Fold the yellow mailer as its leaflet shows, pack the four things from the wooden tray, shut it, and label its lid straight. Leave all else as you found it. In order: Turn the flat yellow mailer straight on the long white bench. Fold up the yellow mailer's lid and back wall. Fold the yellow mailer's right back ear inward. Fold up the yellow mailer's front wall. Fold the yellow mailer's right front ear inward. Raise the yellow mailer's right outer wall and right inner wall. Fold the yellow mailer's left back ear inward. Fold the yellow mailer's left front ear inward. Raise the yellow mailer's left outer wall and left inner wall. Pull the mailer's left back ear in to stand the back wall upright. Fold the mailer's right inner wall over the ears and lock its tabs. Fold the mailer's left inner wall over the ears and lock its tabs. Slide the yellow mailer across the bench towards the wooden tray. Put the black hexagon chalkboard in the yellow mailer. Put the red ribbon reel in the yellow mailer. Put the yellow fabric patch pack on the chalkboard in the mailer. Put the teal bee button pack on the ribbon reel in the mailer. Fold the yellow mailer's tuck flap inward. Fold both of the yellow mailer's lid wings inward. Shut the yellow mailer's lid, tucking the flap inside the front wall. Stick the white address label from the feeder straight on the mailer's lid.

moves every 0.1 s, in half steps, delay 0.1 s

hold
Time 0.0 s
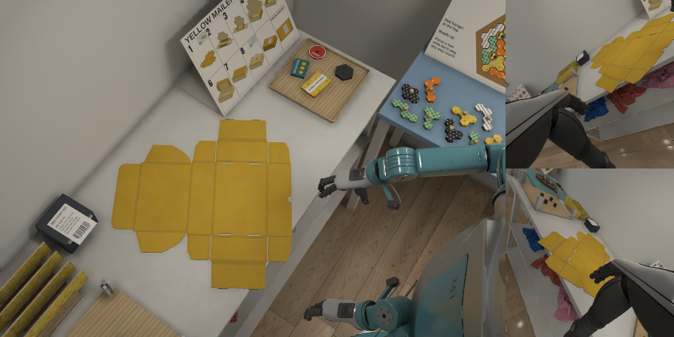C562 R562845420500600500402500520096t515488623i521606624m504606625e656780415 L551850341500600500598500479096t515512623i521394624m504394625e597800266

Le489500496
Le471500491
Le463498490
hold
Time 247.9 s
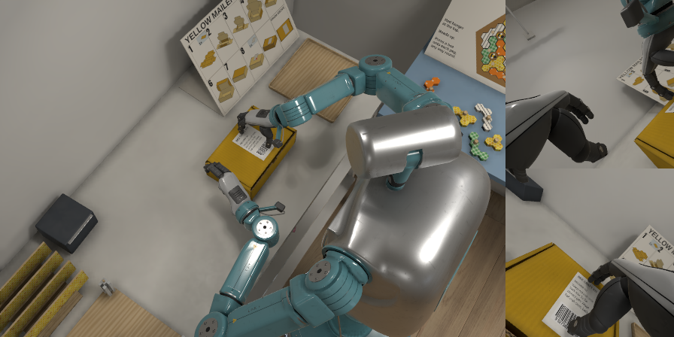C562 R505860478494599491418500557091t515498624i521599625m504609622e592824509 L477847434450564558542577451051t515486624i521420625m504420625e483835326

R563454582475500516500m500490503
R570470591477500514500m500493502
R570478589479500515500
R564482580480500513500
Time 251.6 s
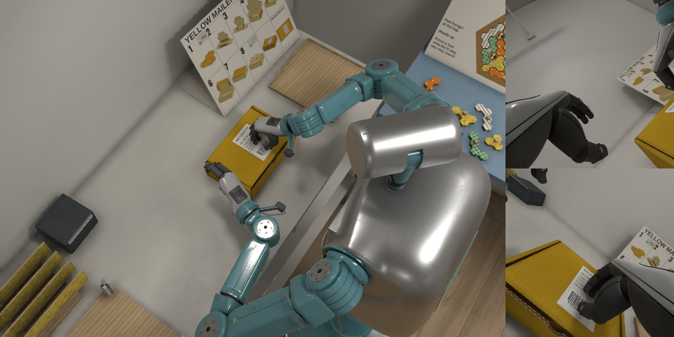C562 R509867473489599497418493556021t515531623i521568625m504567624e593830505 L478847434450564558542577451052t515487624i521420625m504420625e483835326

R504488499494500499500t499485502i500504500m499508501
R506462503489500502500t499484502i500503500
R509442518487500506500t500488500i500508500m500508500
R518438536485500508500t501500500i500503500m501501500
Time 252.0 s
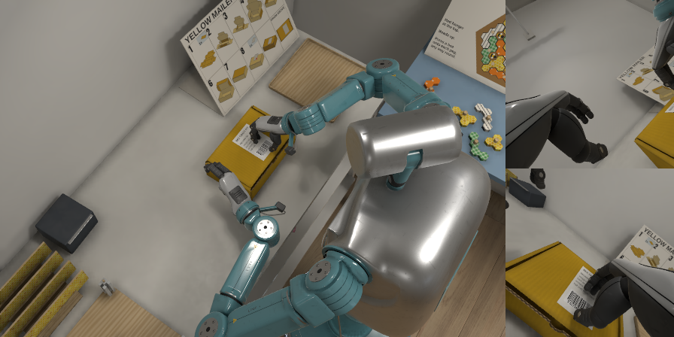C562 R510862473488599492418495556043t515516625i521572625m503576625e596828508 L478847434450564558542577451052t515487624i521420625m504420625e483835326

R530450560482498509500t500499500i500507500m501504500
R539466580480498509500t500501500i500504500m500502500e600450531
R546476589480500509500t500494500i500509500m500507500
R546478589482500509500t500499500i500502500m500501500
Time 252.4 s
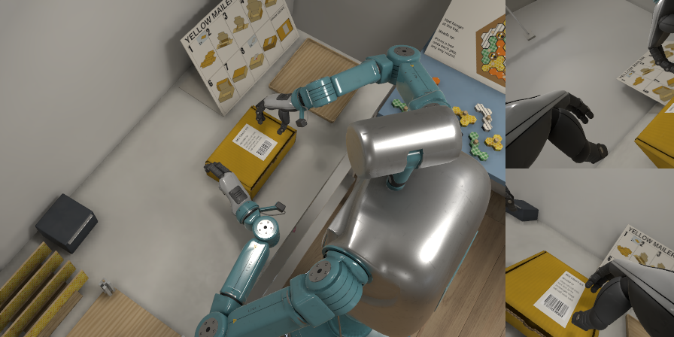C562 R517853486483596479417497556050t515514625i521579625m504580625e615818514 L478847434450564558542577451052t515487624i521420625m504420625e483835326

R543480584483500507500t500494500i500506500m500505500
R536482575485500506500t500498500i500502500m500502500
R528486560489500506500t500492500i500507500m500508500
R521488544491500505500t500489500i500511500m500512500
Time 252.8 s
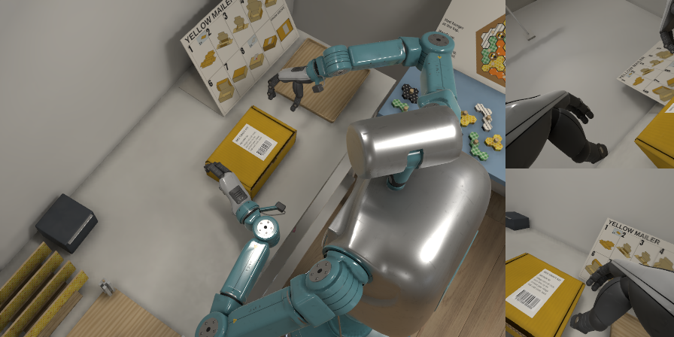C562 R525849503478592468417500556060t515509625i521585625m504584625e630809514 L478847434450564558542577451052t515487624i521420625m504420625e483835326

R512494524t500487500i500513500m500513500
hold
hold
hold
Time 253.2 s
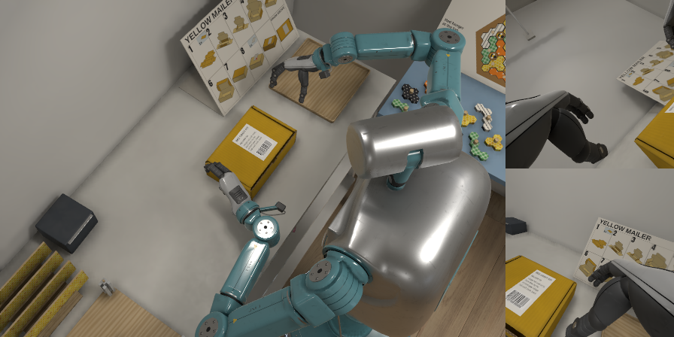C562 R527848507476591465417500556087t515496625i521598625m504598625e632808514 L478847434450564558542577451052t515487624i521420625m504420625e483835326

hold
hold
hold
hold
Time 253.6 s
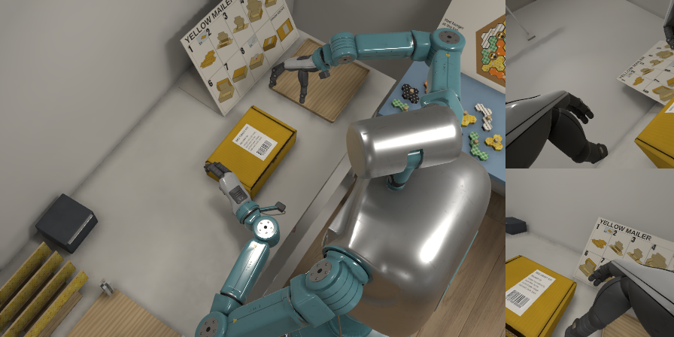C562 R527848507476591465417500556088t515495625i521599625m504598625e632808514 L478847434450564558542577451052t515487624i521420625m504420625e483835326

hold
hold
hold
hold
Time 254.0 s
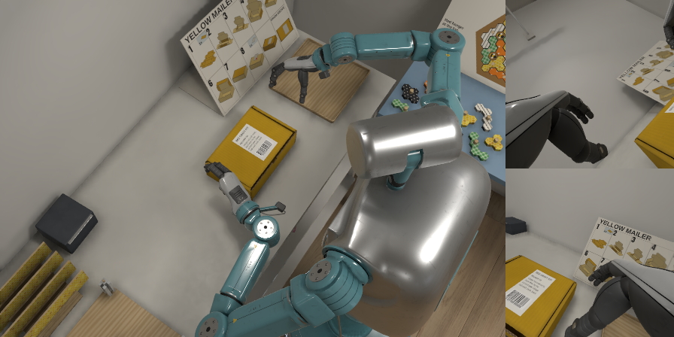C562 R527848507476591465417500556088t515495625i521599625m504598625e632808514 L478847434450564558542577451052t515487624i521420625m504420625e483835326

done
